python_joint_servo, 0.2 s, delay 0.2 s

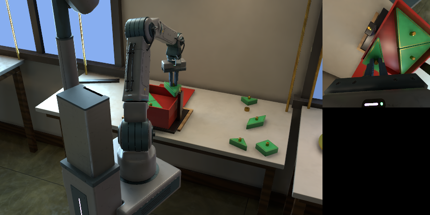R joints -41 33 -24 89 15 62 -43, 559 226 173, -1 0 -100, -83 56 1, 13. Torso joints 420. Base. Camera -669 -735 939, 66 56 -50, 65 -76 0
arm.servo_j([-0.716, 0.570, -0.420, 1.552, 0.255, 1.081, -0.745])
arm.gripper.move(0.013)
torso.move(0.420)
base.move(0.000, 0.000, 0.000)

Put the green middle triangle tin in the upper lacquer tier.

arm.servo_j([-0.726, 0.594, -0.439, 1.569, 0.280, 1.049, -0.766])
arm.gripper.move(0.000)
